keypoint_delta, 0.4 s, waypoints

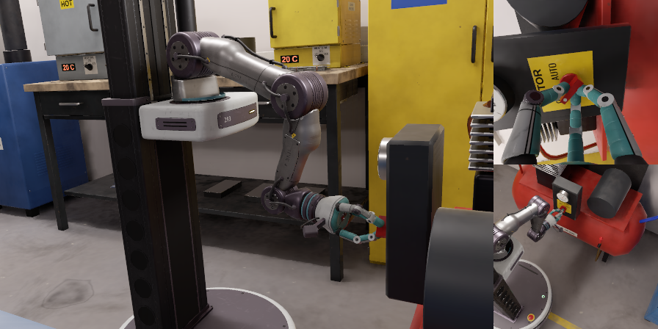R 224 343 805, 76 11 -64, 31 81 50, 4, tips 0 -16 123, 6 3 123, -3 2 123. Camera 998, -2 25 97, 100 7 0

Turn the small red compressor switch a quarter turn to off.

R488493509489487483505535516t500481500i518511500m478512500
